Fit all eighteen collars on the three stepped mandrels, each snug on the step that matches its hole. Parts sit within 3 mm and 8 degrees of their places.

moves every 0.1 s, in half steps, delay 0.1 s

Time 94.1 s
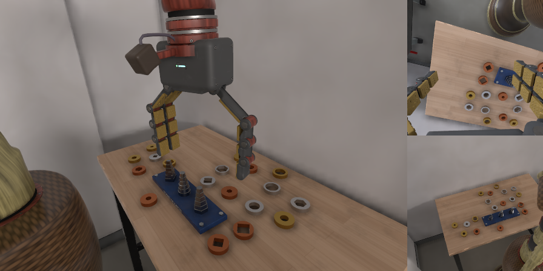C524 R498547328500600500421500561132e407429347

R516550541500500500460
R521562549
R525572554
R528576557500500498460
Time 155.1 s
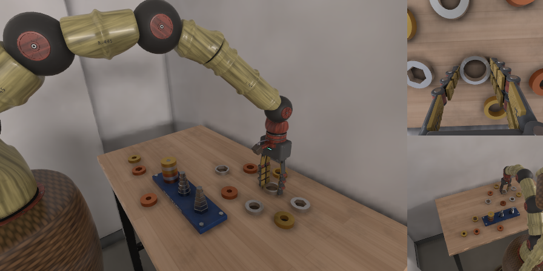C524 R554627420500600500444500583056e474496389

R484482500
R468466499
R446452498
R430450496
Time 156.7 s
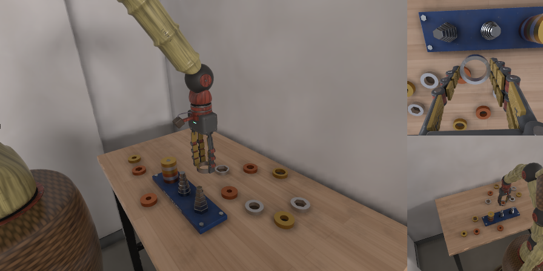C524 R494600418501600501444500583056e434451384

R430486498
R448496499
R468504497
R484506498
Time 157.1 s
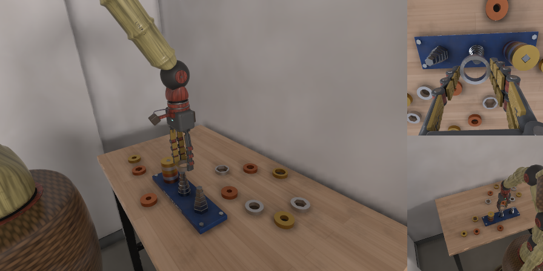C524 R479597417500600500444500583056e424445382

hold
hold
hold
hold
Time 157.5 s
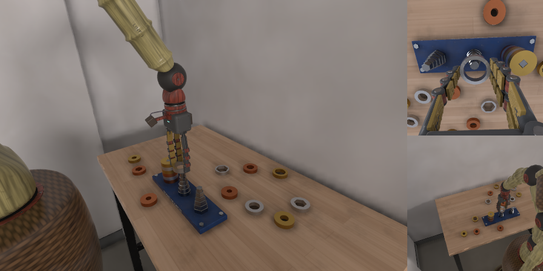C524 R477598417500600500444499583056e424445382

R498498500
hold
R500500498
R500500498
hold
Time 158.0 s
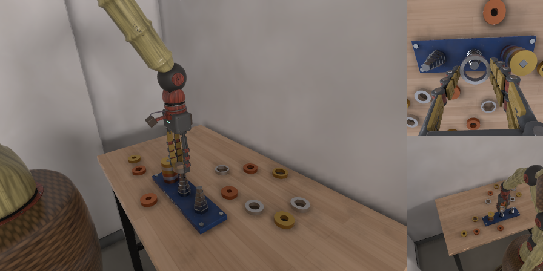C524 R477598417500600500444499583056e424446382

hold
R498512498
R499532496
R499552496
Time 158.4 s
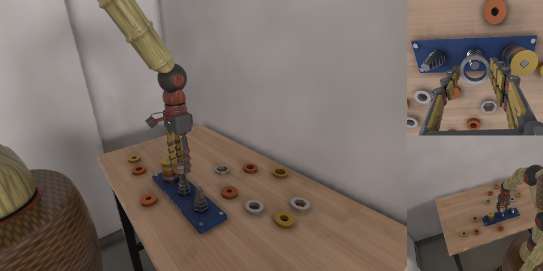C524 R477600417500600500444499583056e425446383

R498562498
R498560500
R498550500
R496534497
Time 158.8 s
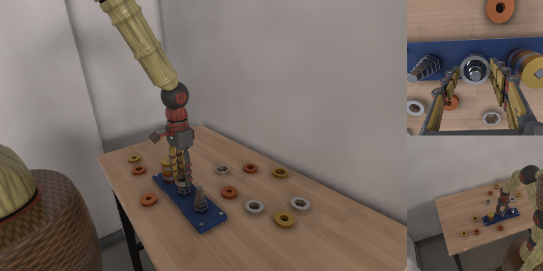C524 R478613417499600500444499583056e432454387

R496518497
R498504498
hold
hold
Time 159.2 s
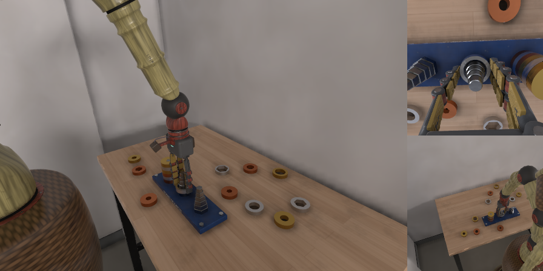C524 R477618417500600500444499583056e435457389

hold
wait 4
R498500500
R498504500
R498508500
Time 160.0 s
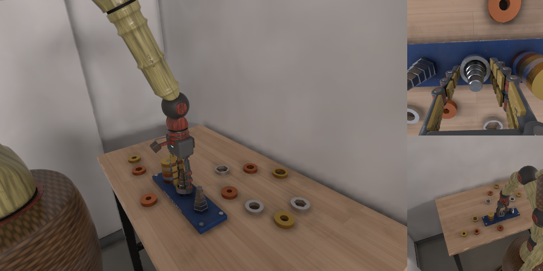C524 R477619417500600500444499583056e435457389

R498510498
R498512498
R498510498
R498504500
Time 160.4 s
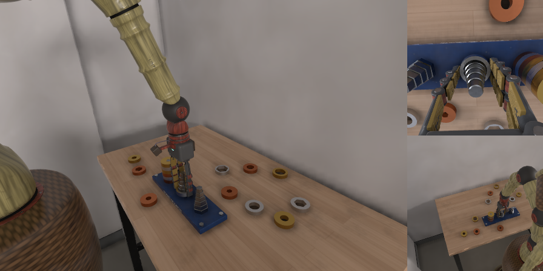C524 R477622417500600500444499583056e437459390

R498502500
hold
hold
hold
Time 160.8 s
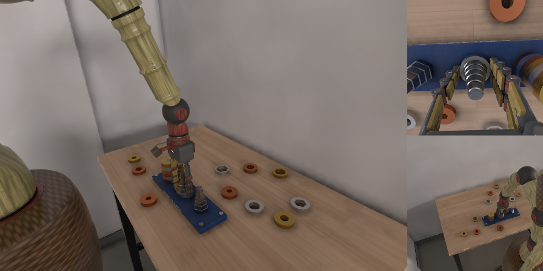C524 R477623417500600500444499583056e437460391

R498496498500500500510
hold
hold
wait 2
R498498500
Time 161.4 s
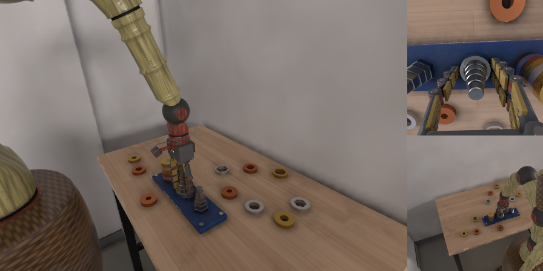C524 R477623417500600500444499583066e437460390

hold
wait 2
R500472498500500500510
R508448501
R525430508
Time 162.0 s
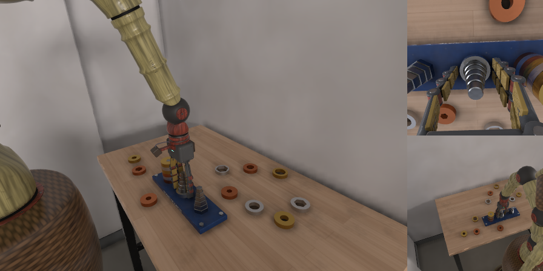C524 R477621417499600500444499583066e436459390

R543426512
R572434520
R591452525
R605472529
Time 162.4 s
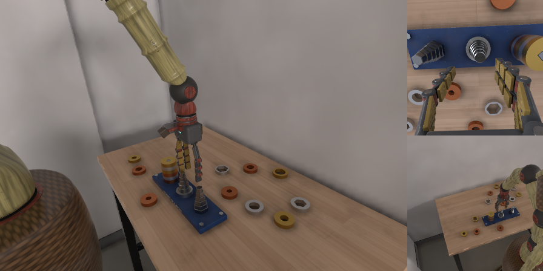C524 R487607419500600501444499583076e434453387

R609484530
R607496529
R605502529
R603510529
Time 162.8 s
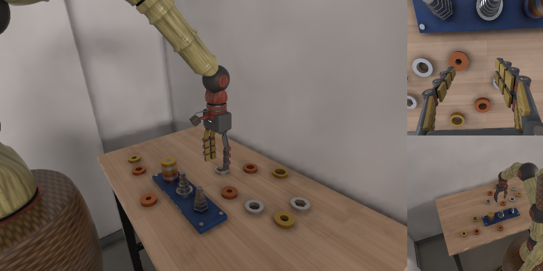C524 R511603426499600500444499583076e445461390

R603516529
R603520529
R603524529
R601528528
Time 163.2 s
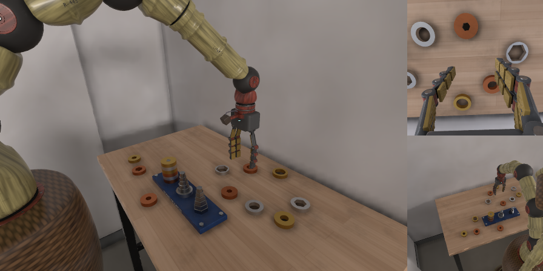C524 R534607433498600500444499583076e459475394

R599530528501500496500
R593532527
R581532526
R566530519
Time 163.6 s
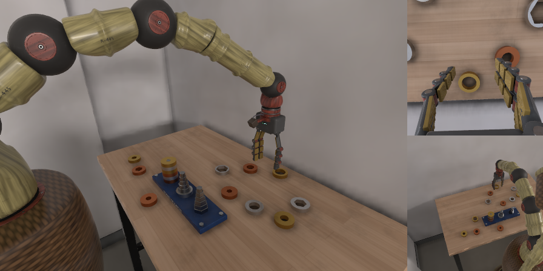C524 R556614439498600500444500583076e472497398

R548524515
R527516508
R512508504
hold
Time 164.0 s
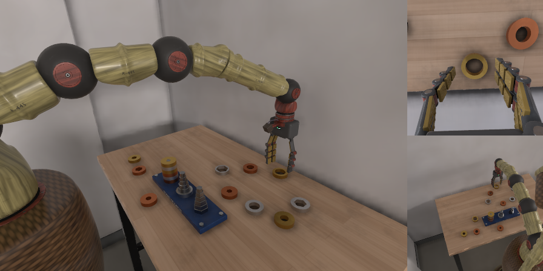C524 R568620443499600500444500583076e478515400

R496498499
hold
hold
hold
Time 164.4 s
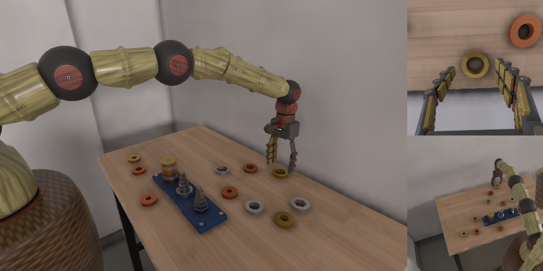C524 R569621443500600500444500583076e478517400

hold
R494494499
hold
R494494499
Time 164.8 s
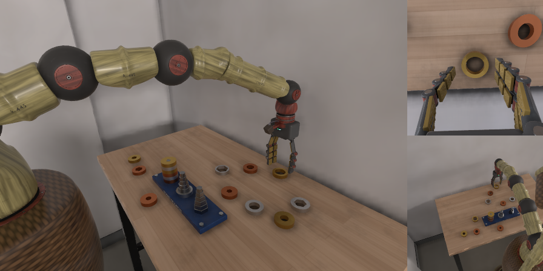C524 R569621443500600500444500583076e478517400

hold
hold
R496514497
R496530497500500500464
R494530497
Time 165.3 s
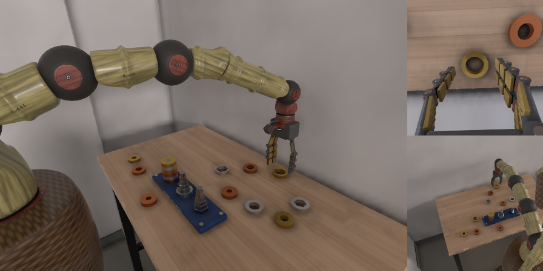C524 R569622443500600500444500583076e478517400

R496516499
hold
hold
hold
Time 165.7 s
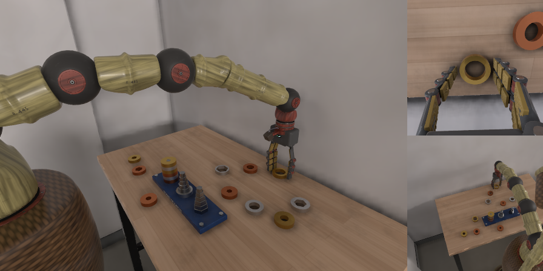C524 R568628443499600500444500583066e479521401

hold
R496496499
hold
R492494497
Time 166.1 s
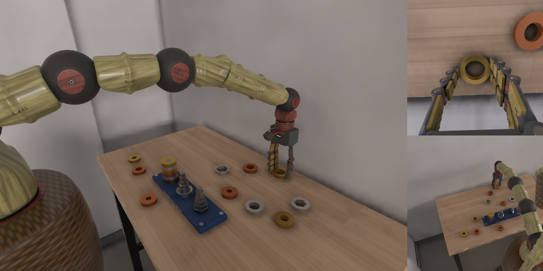C524 R568627443500600500444500583057e479521401

R481482493
R463468491
R441454486
R424450479
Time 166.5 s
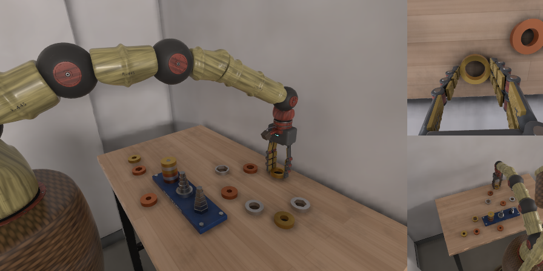C524 R565625442500600500444500583057e477513400

R413452475
R405456472
R403460472
R403460474
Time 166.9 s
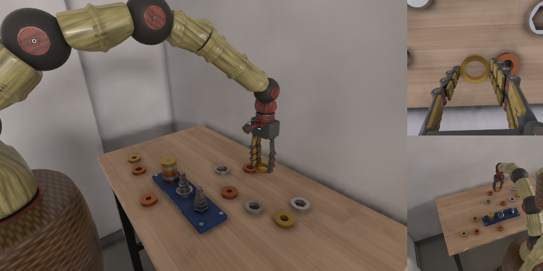C524 R547616437501600500444500583057e467489397

R403460474
R401462474
R401464474
R401466474
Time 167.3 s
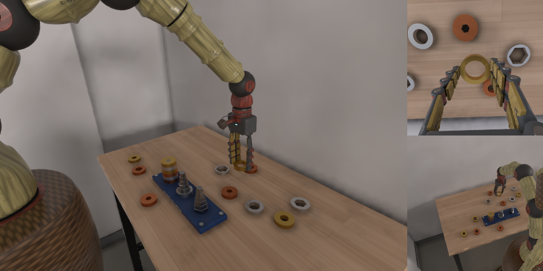C524 R529609432501600500444500583057e454471393

R401466474
R401468474
R401470472
R401472472
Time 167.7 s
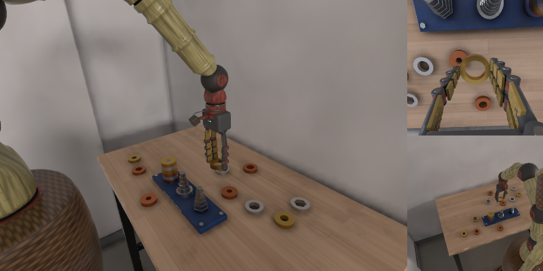C524 R505602425501600500444500583057e440457388

R405476474
R412482477
R428490482
R446498484
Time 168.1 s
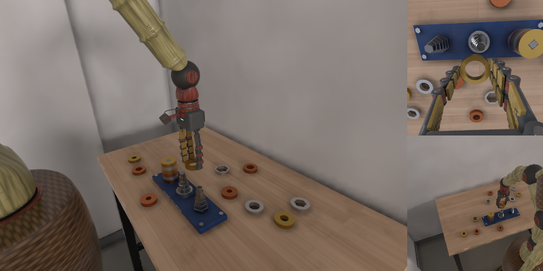C524 R485598419501600500444500583057e427448383

R467504489
R484504496
hold
R498498498
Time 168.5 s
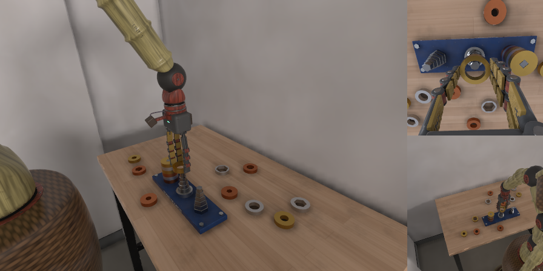C524 R477598417500600500444500583057e423446382

hold
hold
hold
hold
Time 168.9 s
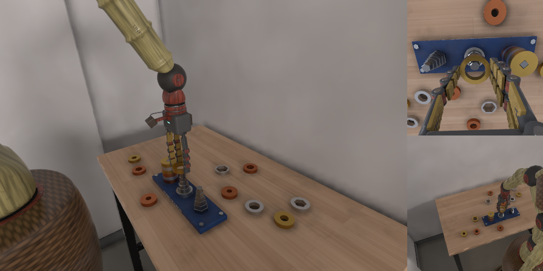C524 R477599417500600500444500583057e423446382

R500498500
R500498498
hold
R500496498
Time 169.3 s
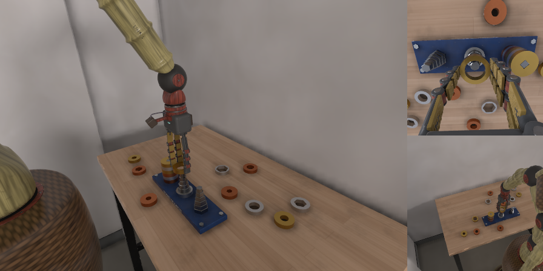C524 R477599417500600500444500583057e424446382

hold
hold
R498512500
R498532500
R498552498
